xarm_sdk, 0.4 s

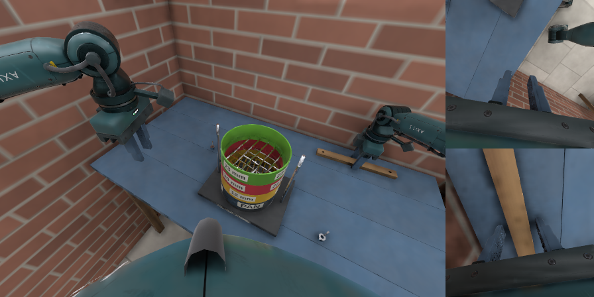R 506 -543 15, 0 0 -100, -86 50 0, 52. L 399 160 241, 0 1 -100, -96 27 0, 28. Base. Head -4 46. Camera 110 -6 532, 69 -5 -72, -7 -100 0
right.set_servo_cartesian([506.2, -542.9, 15.3, 179.9, 0.0, -120.3])
right.set_gripper_position(404)
left.set_servo_cartesian([398.7, 159.6, 241.2, 179.8, 0.3, -105.5])
left.set_gripper_position(218)
base.move(0.0, 0.0, 0.0)
head.move(-4.0, 45.9)

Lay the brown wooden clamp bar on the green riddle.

right.set_servo_cartesian([506.2, -543.0, 15.5, 179.9, 0.0, -120.3])
right.set_gripper_position(23)
head.move(-3.9, 45.9)
